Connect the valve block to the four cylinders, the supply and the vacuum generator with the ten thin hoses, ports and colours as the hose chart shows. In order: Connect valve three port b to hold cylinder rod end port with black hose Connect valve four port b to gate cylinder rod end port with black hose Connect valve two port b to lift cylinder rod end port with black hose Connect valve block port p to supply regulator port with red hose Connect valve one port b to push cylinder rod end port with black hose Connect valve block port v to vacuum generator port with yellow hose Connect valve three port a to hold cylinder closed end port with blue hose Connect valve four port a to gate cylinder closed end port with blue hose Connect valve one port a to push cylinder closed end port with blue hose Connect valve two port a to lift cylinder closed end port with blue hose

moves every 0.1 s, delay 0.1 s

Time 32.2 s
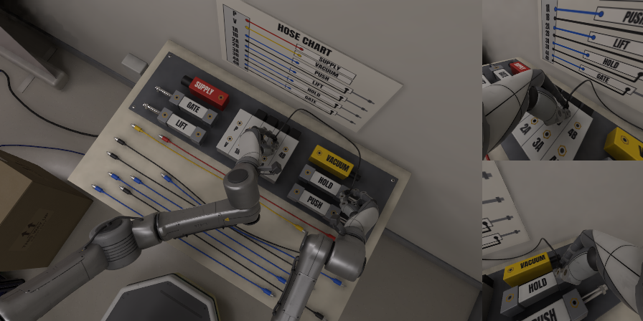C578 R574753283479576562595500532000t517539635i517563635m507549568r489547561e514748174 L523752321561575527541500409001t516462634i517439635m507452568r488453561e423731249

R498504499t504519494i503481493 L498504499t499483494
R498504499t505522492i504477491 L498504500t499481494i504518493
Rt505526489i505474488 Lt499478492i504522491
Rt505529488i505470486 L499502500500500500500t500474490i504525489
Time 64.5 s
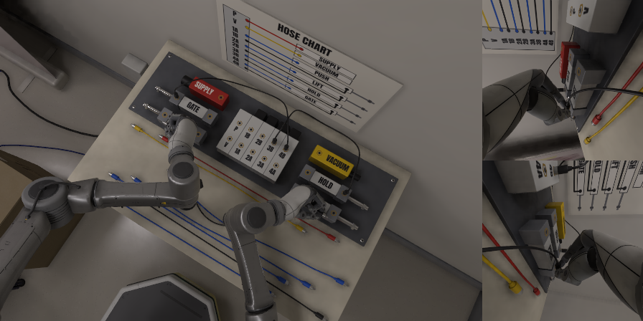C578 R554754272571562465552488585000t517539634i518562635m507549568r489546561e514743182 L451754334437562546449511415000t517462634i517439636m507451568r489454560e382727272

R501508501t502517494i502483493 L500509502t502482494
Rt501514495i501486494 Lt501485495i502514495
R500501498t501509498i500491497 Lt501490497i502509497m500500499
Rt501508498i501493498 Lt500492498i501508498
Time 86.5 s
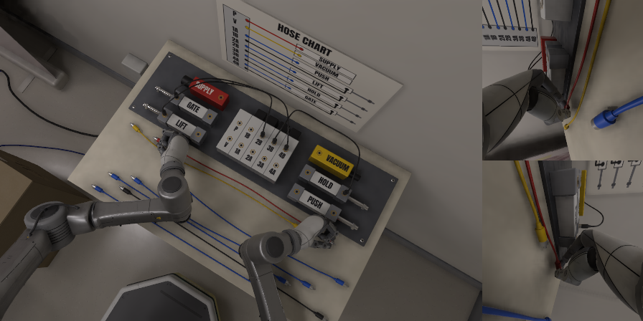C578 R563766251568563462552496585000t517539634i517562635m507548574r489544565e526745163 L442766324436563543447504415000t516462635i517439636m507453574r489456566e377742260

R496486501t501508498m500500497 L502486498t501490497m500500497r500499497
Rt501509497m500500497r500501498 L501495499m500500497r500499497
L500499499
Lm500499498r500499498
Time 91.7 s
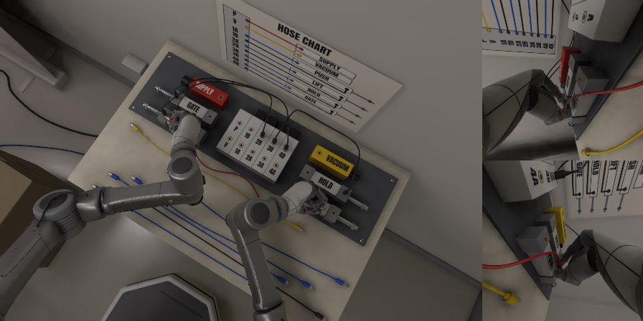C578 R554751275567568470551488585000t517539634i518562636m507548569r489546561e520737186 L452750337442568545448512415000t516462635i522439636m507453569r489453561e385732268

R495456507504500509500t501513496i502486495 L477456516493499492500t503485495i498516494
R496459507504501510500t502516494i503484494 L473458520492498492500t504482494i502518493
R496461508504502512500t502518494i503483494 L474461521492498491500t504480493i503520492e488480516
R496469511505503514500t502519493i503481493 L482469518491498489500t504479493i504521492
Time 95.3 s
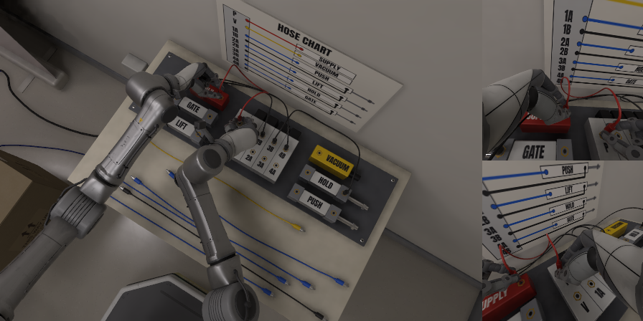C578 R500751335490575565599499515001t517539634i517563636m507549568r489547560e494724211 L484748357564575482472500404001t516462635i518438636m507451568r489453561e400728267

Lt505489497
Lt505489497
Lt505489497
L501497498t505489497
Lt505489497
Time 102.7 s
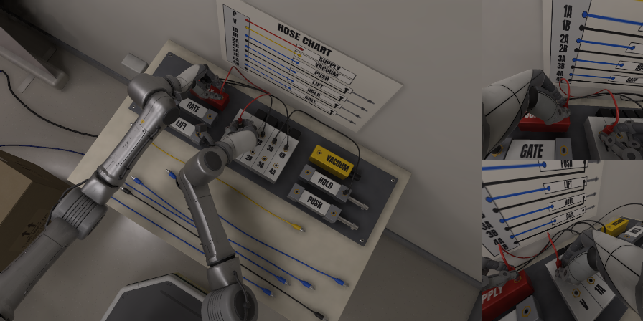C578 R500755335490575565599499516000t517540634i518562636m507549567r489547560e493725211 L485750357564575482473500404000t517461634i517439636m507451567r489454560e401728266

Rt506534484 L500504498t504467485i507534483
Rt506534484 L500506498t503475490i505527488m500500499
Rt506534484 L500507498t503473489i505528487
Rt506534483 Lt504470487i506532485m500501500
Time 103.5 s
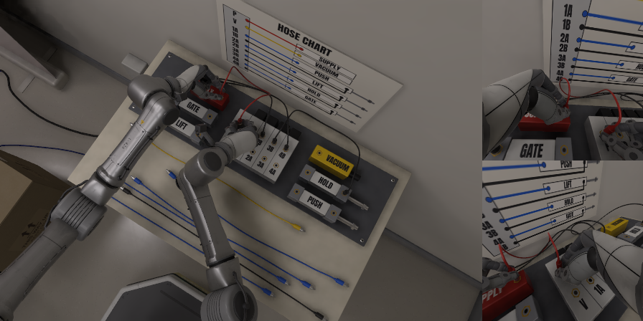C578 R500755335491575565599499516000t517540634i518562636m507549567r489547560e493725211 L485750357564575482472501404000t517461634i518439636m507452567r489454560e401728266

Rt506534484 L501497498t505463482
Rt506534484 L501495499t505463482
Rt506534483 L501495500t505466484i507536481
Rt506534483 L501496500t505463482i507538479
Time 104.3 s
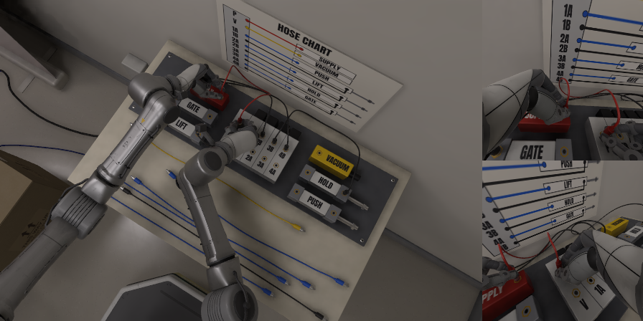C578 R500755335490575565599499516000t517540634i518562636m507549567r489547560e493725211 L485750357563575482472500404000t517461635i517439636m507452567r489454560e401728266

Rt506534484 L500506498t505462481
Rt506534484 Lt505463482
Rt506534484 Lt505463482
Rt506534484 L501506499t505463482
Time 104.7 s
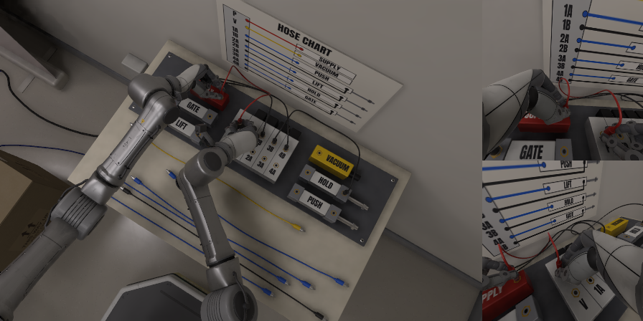C578 R500755335491575565599499516000t517540634i518562636m507549567r489547560e493725211 L485750357564575482472501404000t517461635i517439636m507452567r489454560e401728266

Rt506534483 Lt505463482
Lt505462482
L500505498t505463482
L500501498t505462482
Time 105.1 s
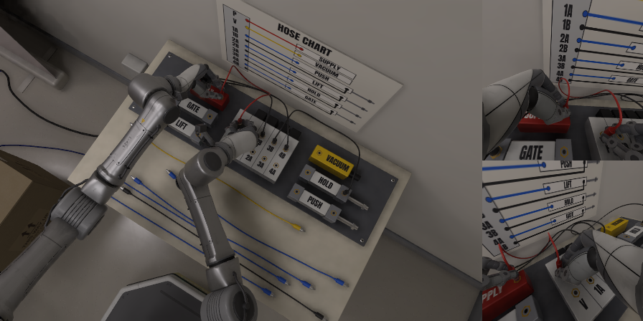C578 R500755335491575565599499516000t517540634i518562636m507549567r489547560e493725211 L485750357564575482472500404000t517461635i517439636m507452567r489454560e401728266

L500497499t505463482
L498495499t505463482
L496495500t505462482
L497497500t505462482
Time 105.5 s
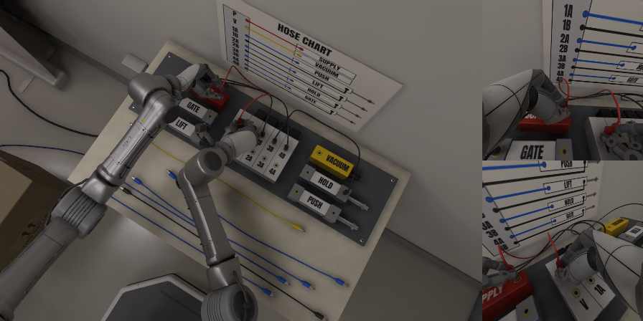C578 R500755335490575565599499516000t517540634i518562636m507549567r489547560e493726211 L485750357563575482472500404000t517461635i517439636m507452567r489454560e401728267

L498499499t505462482
L499503498t505462482
L500505499t504466484i507535482
L500507499t504471487i506531485m500499500
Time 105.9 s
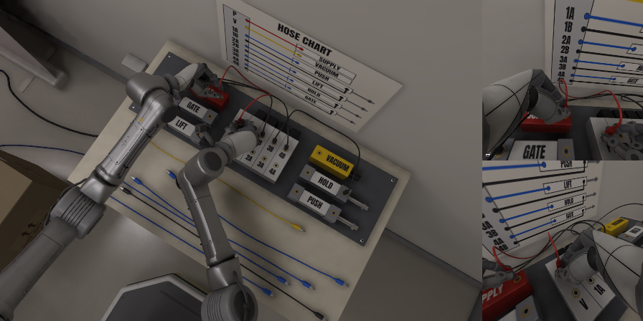C578 R500755335490575565599499516000t517540634i518562636m507549567r489547560e493725211 L484749357564575482472500404000t517461635i517439636m507452567r489454560e400728267

L499507498t504467485i507534483
L499507498t505464483i508537480
Lt505462482i508539479
Lt505462482
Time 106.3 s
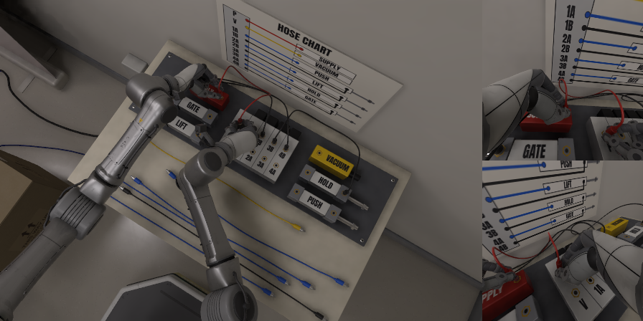C578 R500755335490575565599499516000t517540634i518562636m507549567r489547560e493725211 L484750358564575482473501404000t517461635i517439636m507451567r489454560e400728267

Lt505463482
L500505499t505463482
L500501499t505463482
L500497498t505463482
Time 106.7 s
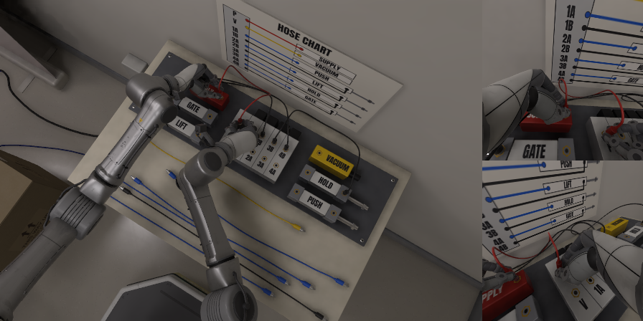C578 R500755335490575565599499516000t517540634i518562636m507549567r489547560e493725211 L484750358564575482472500404000t517460634i517438637m507451567r489454560e400728267

L499496496t505463482
L499496494t505463482
L499497495t505463482
L499499496t505463481
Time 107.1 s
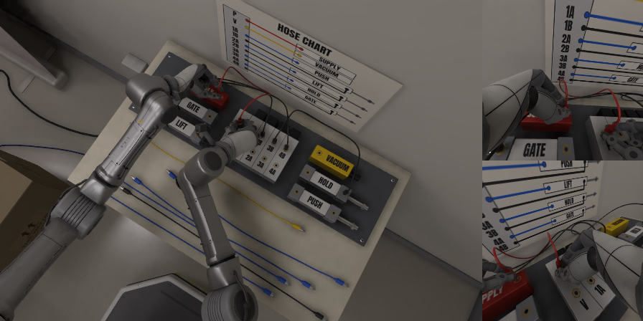C578 R500755335490575565599499516000t517540634i518562636m507549567r489547560e493726211 L484750357564575482473500404000t517460635i517438637m507451567r489454560e400729266

L499501497t505463481
L500503497t505463481
L500505497t505463482
L500507497t505463482
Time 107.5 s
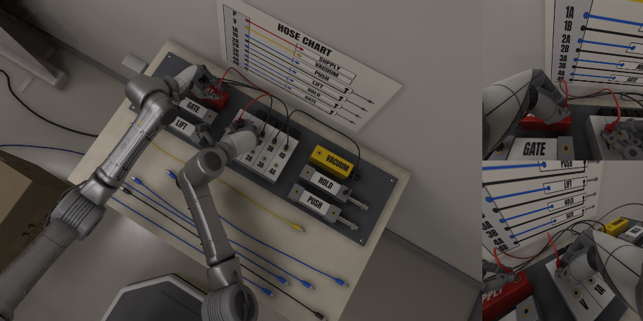C578 R500755335490575565599499516000t517540634i518562636m507549567r489547560e493725211 L484750357564575483473501404000t517460634i517438637m507451567r489454560e400730266

Lt505463482
Lt505463481i508540478
Lt505463481
Lt505463481
L500505497t505463481
L500500497t505463482
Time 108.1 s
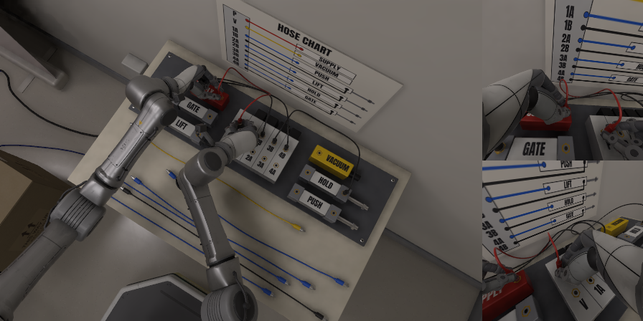C578 R500755335490575565599499516000t517540634i518562636m507549567r489547560e493725211 L484750357564575483473501404000t517460634i517438637m507451567r489454560e400730266

L500496497t505463482
L503495497t505463482
L504495496t505463481
L503497496t505463481
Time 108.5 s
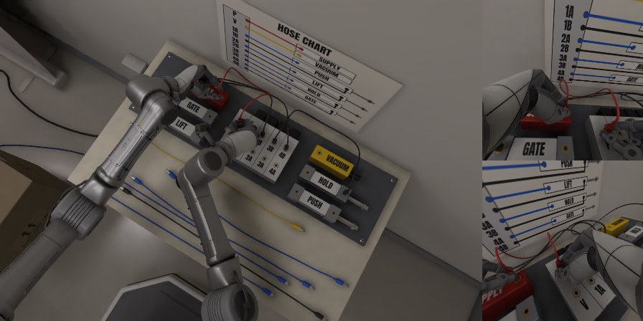C578 R500755335490575565599499516000t517540634i518562636m507549567r489547560e494726211 L484750356564575482473500404000t517460635i517438637m507451567r489454560e400729266

L502499497t505463481
L501501497t505463481
L501504497t505463481
L501506497t505463481
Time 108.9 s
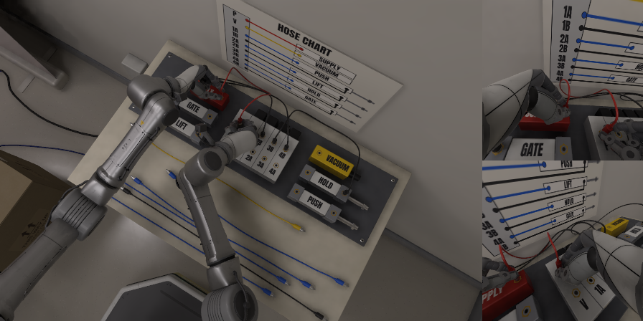C578 R500755335490575565599499516000t517540634i518562636m507549567r489547560e493726211 L485750356564575482473501404000t517460634i517438637m507451567r489454560e401729266

L500507497t505463482
Lt505463482
Lt505463482
Lt505463482
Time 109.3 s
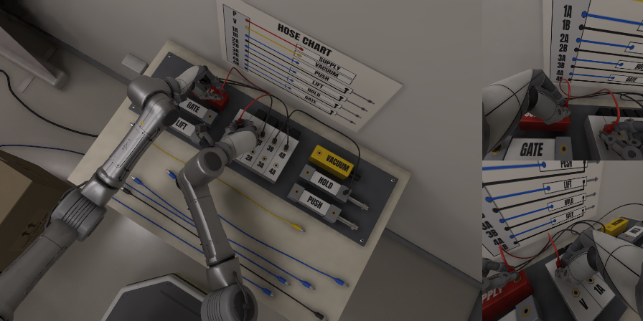C578 R500755335491575565599499516000t517540634i518562636m507549567r489547560e493725211 L485750356564575483473501404000t517460634i517438637m507451567r489454560e401729265

Lt505463482
R501501499 Lt505463482
R501504499 L500507498t505463482
R501507499 L500509499t505463482
R501510499e500498502 L500512498t505463482
R501512499e502497502 L500514498t505463482
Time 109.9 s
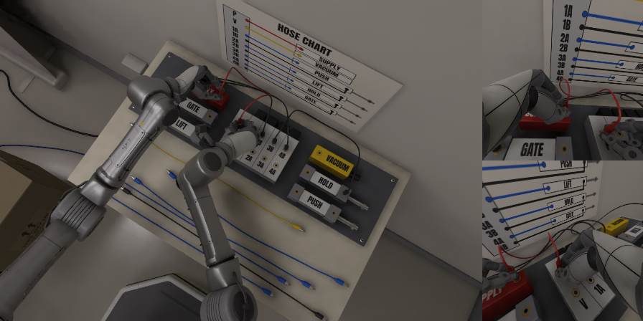C578 R500756335491575565599499516000t517540634i518562636m507549567r489547560e494725211 L484750356564575483473501404000t517460634i517438637m507451567r489454560e401729266

Re502497502 Lt505463481
R502510499t504534483 Lt505463481
R502507499t504534483 L501506498t505463482
R501503500t504534483 L501502498t505463482
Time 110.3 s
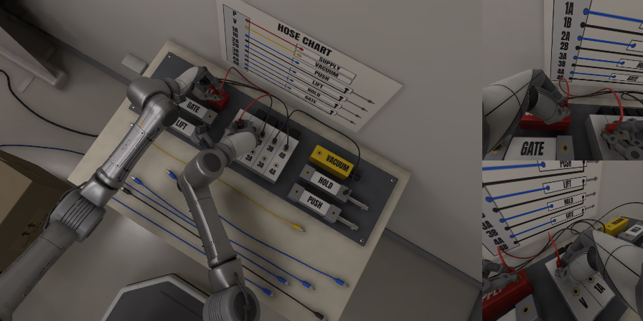C578 R500756335490575566599499516000t517541634i518563636m507549567r489547560e495724211 L484751356564575483473502404000t517460634i518438637m507451567r489454560e401729266

R501501499t504534483 L501499498t505463482
R501499499t504534483 L501498498t505463481
Rt504534483 L501498497t505462481
Rt504534483 Lt505462481
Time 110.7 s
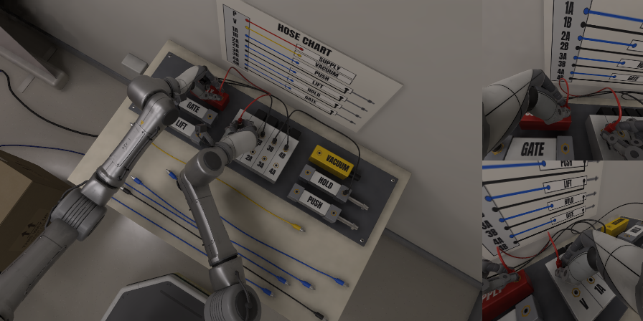C578 R500756335490575565599499516000t517540634i518562636m507549567r489547560e495724211 L484751357564575482473500404000t517460635i517438637m507451567r489454560e401729266

Rt504534483 Lt504470487i506533484
Rt504534483 Lt504469487
Rt504534483 Lt505464483i508538480
R500502498t504534483 L500500497t505462481i508540478
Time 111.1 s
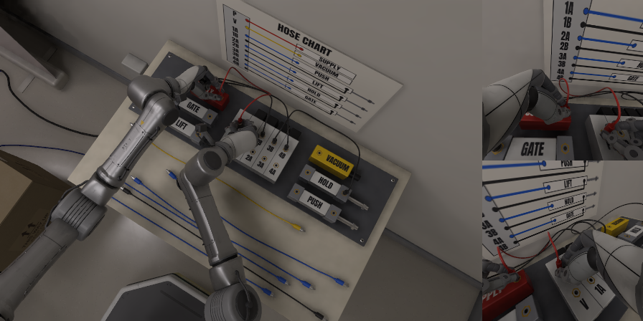C578 R500756335490575565599499516000t517540634i518562636m507549567r489547560e495724211 L484751357564575482473500404000t517461635i517438637m507451567r489454560e400729266

R500504498t504534483e500497502 L500501498t505462481
Rt504534483 Lt505462481
Rt504534483 L501501498t505462481
Rt504534483 Lt505462481
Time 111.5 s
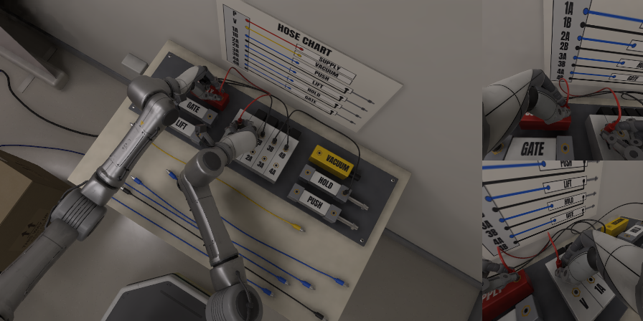C578 R500756335491575565599499516000t517541634i518562636m507549567r489547560e496724211 L484751356564575482473501404000t517460635i517438637m507451567r489454560e400729266

Rt504534483 Lt505462481
Rt504534483 Lt505462481
Rt504534483 Lt505462481
Rt502525490i504474489 Lt505462481
R501502498t501507498i501492498 Lt505462481
Rt500499500i499500500 Lt505462481
R501501499i500500499 Lt505462481
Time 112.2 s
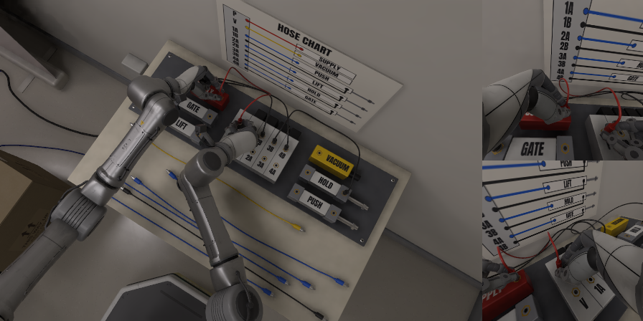C578 R500756335490575565599499516000t517540634i518564636m507549567r489547560e496724211 L484751357564575482473501404000t517460635i517438637m507451567r489454560e400729266

R501500499t500499500i500500499 Lt505462481
R501494499t500499500i500500499 Lt505462481
R501489498t500497500i500502500 Lt505462481
R500490498t499494500i499505500m500500502r500498504 Lt505462481
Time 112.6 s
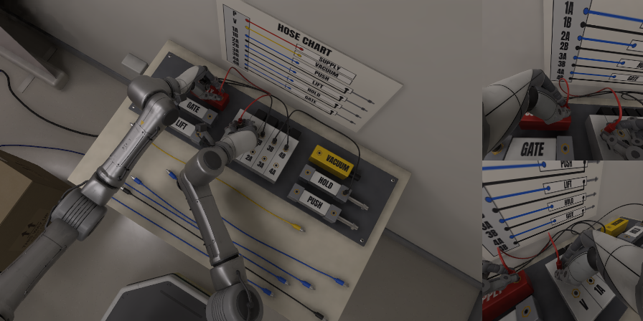C578 R500754335490576565599499516003t516537634i517565635m507549567r489547560e496724211 L484751357564575482472501404000t517460635i517438637m507451567r489454560e400729266

Ri499505500m500499508r500499505 Lt505462481
R500498499t499497500i499502500m500499505r500499506 Lt505462481
Rm500497505r500499506 Lt505462481
Rt500502500i500498500m499500507r500498506 Lt505462481
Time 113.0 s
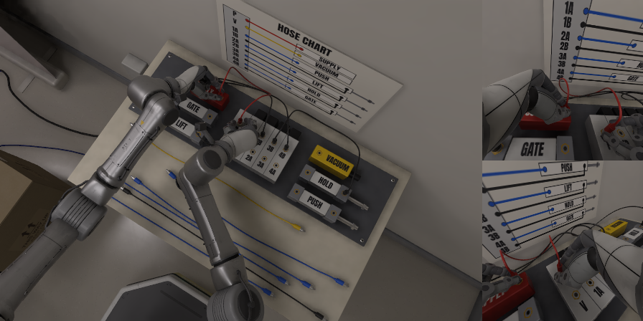C578 R500753335490576565599499516010t516532634i517570636m507547573r489545566e497723211 L484751357564575482473501404000t517460635i517438637m507451567r489454560e400729266

R501499498t501504501i501494500 Lt505462481
R502499498t501504500 Lt505462481
Rt501504500i501494500r500500501 Lt505462481
R501500498t501505500i500494500 Lt505462481
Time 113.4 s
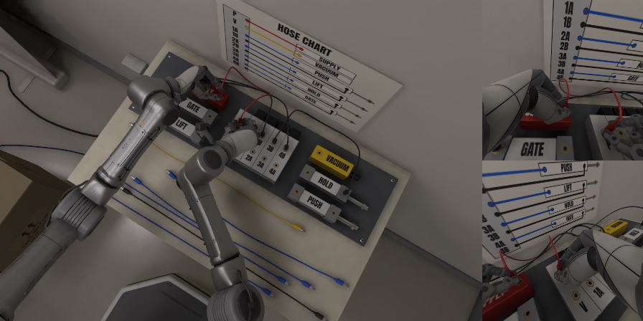C578 R500753335490576565599499516004t516536634i517565636m506547580r489543571e497723211 L484751357564575482473501404000t517460635i517438637m507451567r489454560e400729266

Ri500496500 Lt505462481
R500500499t501508497i501491496m500500499r500500499 Lt505462481
R500501499t502521491i504478490m500500497r500500497 Lt505462481
Rt504533484i507467482 Lt505462481
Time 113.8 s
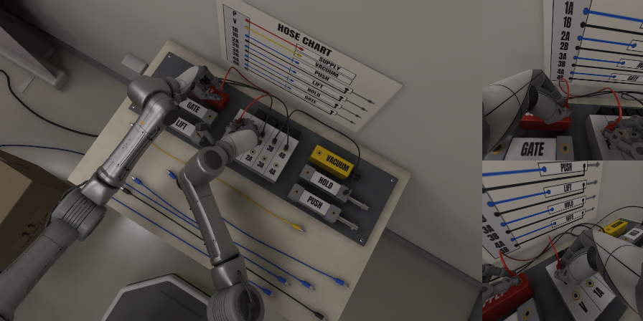C578 R500753335490575565599499516001t516538634i517562636m506548580r489543571e497723211 L484751357564575482473501404000t517460635i517438637m507451567r489454560e400729266

Rt504534484i506467482m500500497r500500497 Lt505462481
Rt504534484i506466482m500500497r500500497 Lt505462481
Rt504533484m500500497r500500497 Lt505462481
R500499499499500500500t504533484m500500497r500500497 Lt505462481
R500500499498500500500t504533484m500500497r500501497 Lt505462481
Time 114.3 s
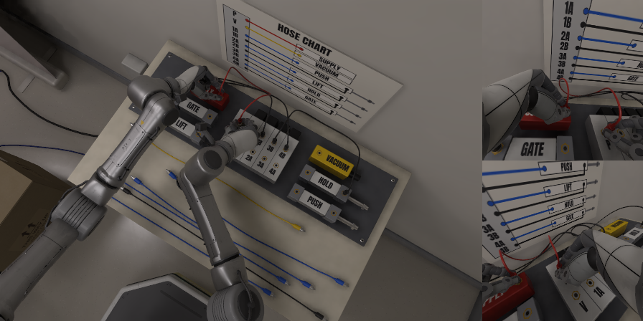C578 R500753335490575565599499516000t517539634i518561635m507548575r489544566e497723211 L484751357564575482473501404000t517460635i517438637m507451567r489454560e400729266

R500503499498500500500t504533484m500500497r500501497 Lt505462481
R500507499t504533484m500500497r500501497 Lt505462481
R500510499t504533484m500500497 Lt505462481
R500511498t503533484m500500497r500501498 Lt505462481
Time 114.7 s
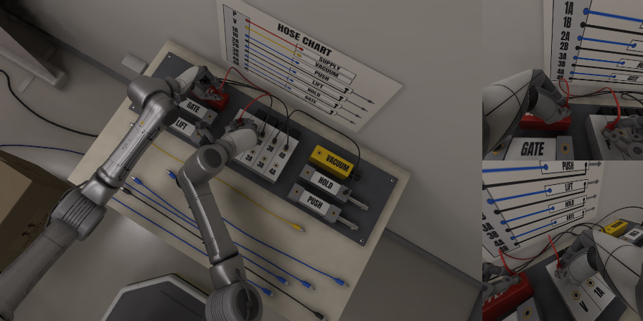C578 R500754335491577563599499516000t517539633i518561635m507548572r489545562e496723212 L484751356564575482473501404000t517460635i517438637m507451567r489454560e400729266

R501510498t503533484m500501497 Lt505462481
R501509498t504533484r500502499 Lt505463481
R501505498t504533484 Lt505463481
R501501499t504533484 Lt505463481
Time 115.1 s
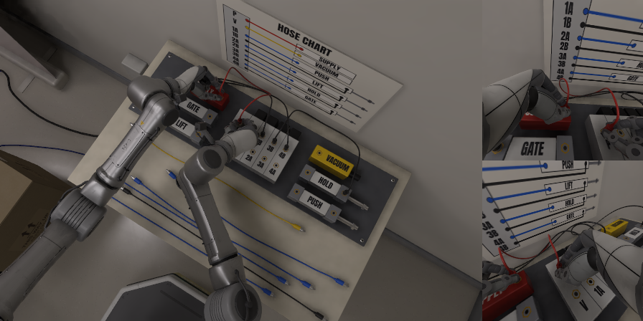C578 R500754335491576564599499516000t517540633i518561635m507549568r489546560e496723212 L484751356564575482473501404000t517460635i517438637m507451567r489454560e401729266

R501500499t504533484 Lt505463481
R501499499t504533484 Lt505463481
Rt504533484 Lt505462481
Rt504533484 Lt505463481
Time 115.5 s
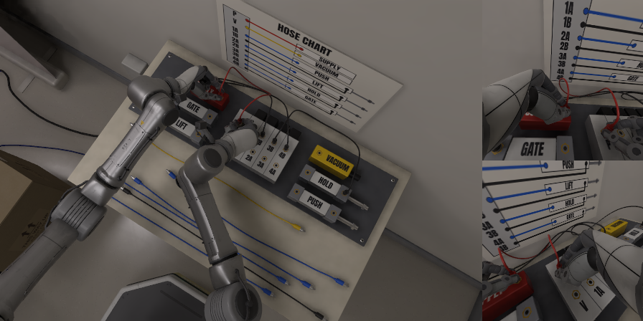C578 R500754335491577563599499516000t517539634i518561635m507549568r489547560e496723212 L484751357564575482473501404000t517460635i517438637m507451567r489454560e400729266

Rt504534484 Lt505463481
Rt504534484 Lt505462481
Rt502524490i504476489 Lt505463482i508539479m500501501r500500501
Rt501507498i501493498 Lt503474489i505528487m499500502r500501503
Rt500499500i500501500 L501500497t500494497i501507496m499502507r500501507
R500500498 Lt499506500i499494499m500503509r500503510
Ri500501500 Lt499508500i499493499m500501509
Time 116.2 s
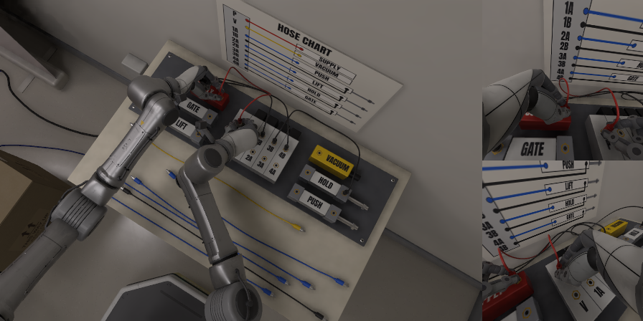C578 R500754335491577563599499516002t516537634i518562636m507549568r489547560e496723212 L484751356564575482473500404000t517461635i517438636m507452570r489455563e400729266

Rt500500499 L500499498t499508500i499493499r500501505
R500497497t500498500i500503500 L498496499t499504500i499496500m500500502
R501490492t499495500i499506500m500500502r500498504 L492489501t500501500i500499500m500500502
R503483484m500498507r500499505 L486483501t500499500m500500501
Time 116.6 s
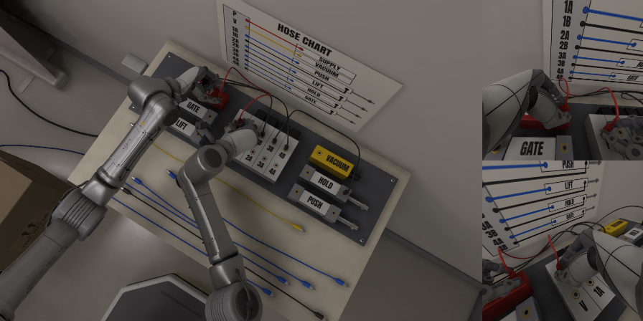C578 R500754335490577563599499516004t516536634i518564636m507549568r489547560e496723212 L484751356564575482472500404011t515469634i516431635m507453579r489457571e400730266

R506478472498499498500t500498501m500499505r500499506e521507487 L482479497502501501500
R510478463495499496500m500499507r500499506e526507484 L481480492504502502500
R512479461491498493500m500501504r500499505e524503486 L483482487507503503500
R512483464488496491500m500501504r500498504e521499491 L484486483509504504500
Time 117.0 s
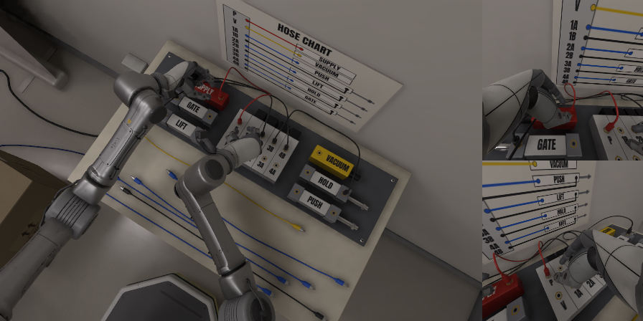C578 R503746324493579561599497516010t515532635i517570636m507547574r489545567e505727206 L477743356562577484472503404010t515468634i517431635m507453580r489456572e395731266

R510486469487496490500m500500502r500499502e517494495 L486489483509504505500e482510496
R509489473486497489500i499499500m500500502 L487491483510504505500
R509490476486497488500 L488492483510503505500
R508491477487497488500m500500502 L490494483510503505500
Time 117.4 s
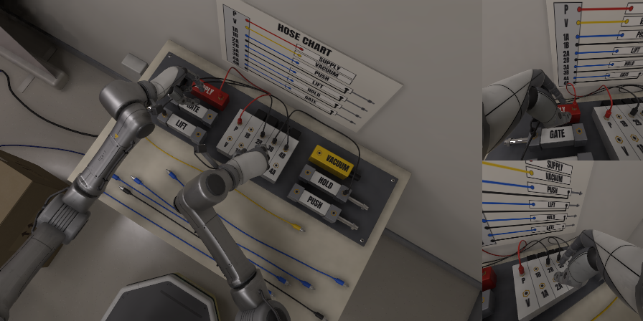C578 R508740308504590543596484524010t516532635i516569636m507548578r489543571e514725202 L469738349555583494466516407010t515468634i517431635m507453580r489456572e385739262

R509492478487498488500 L491494483510503505500
R508493479487498488500m500499501 L491494482510503505500
R509494479487499488500 L490495482510502505500
R508495478488499488500e510490501 L490495482510501505500
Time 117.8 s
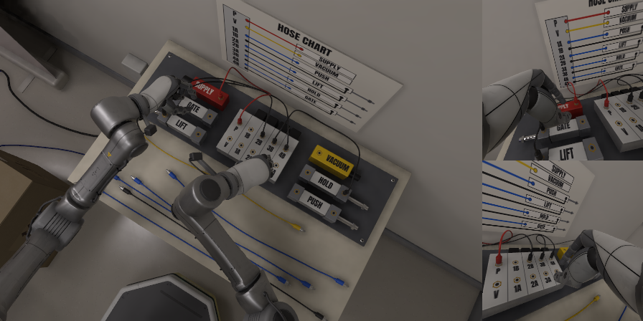C578 R512737298520595526591472531009t516532635i516569636m507547580r489543571e518722202 L464736342549587506461528412010t515468634i517431635m507453580r489456572e379744258

R508495478489499488500 L490496482510501505500
R510495477489499488500 L490497481510501506500
R509496477489499488500e494513494 L489497480510500506500
R510497475489500488500e478533489 L488497479510500506500
